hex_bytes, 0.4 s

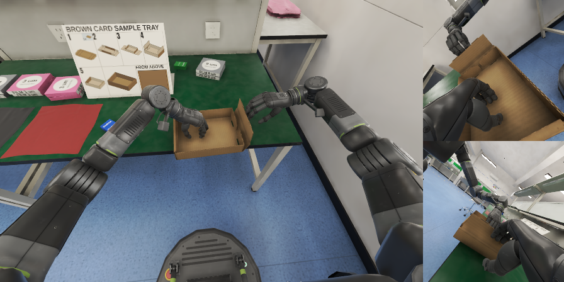R 179 449 426, -55 83 -9, -82 -56 -12, 49, tips 15 15 124, 21 79 125, 4 79 125, -13 80 122, -27 81 109. L -59 512 391, 1 100 0, -99 1 -15, 31, tips 15 -23 125, 21 -69 126, 4 -70 126, -12 -70 121, -28 -72 109. Base. Head -6 46. Camera 530, 1 82 58, 100 -1 0

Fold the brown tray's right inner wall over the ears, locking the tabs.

7FF87582B8008008007B0800800800800800800800800800800800800800800800800800800800800800AEB800800800800800800800800800800800800800800800800800800800800
